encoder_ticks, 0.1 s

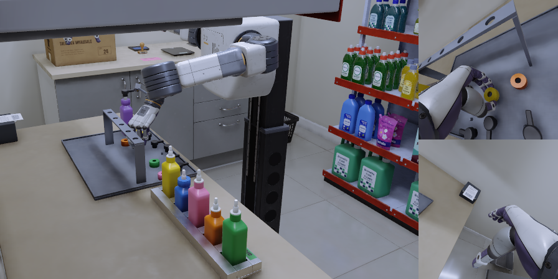R joints 97 84 -69 109 -96 82 -156, 492 -434 325, 0 0 -100, 100 0 0, 96, tips 15 -12 123, 21 106 124, 4 106 125, -13 107 122, -28 104 102. L joints 84 8 -111 117 52 -102 142, 407 -4 33, 0 -1 -100, -88 -47 1, 24, tips 14 -27 124, 24 -66 125, 6 -65 125, -10 -40 61, -21 -39 56. Torso joints 745. Base. Camera 792 1346 640, -40 -83 -39, -90 43 1
3147,3005,1261,3283,957,2981,276,96,15,-12,123,21,106,124,4,106,125,-13,107,122,-28,104,102,3007,2133,786,3376,2636,884,3659,24,14,-27,124,24,-66,125,6,-65,125,-10,-40,61,-21,-39,56,745,0,0,2048

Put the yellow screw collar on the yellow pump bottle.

3144,3008,1259,3285,957,2977,277,96,15,-12,123,21,106,124,4,106,125,-13,107,122,-28,104,102,3035,2124,822,3405,2682,850,3671,9,17,-40,120,23,-58,123,6,-61,123,-10,-41,59,-21,-39,54,747,0,0,2048
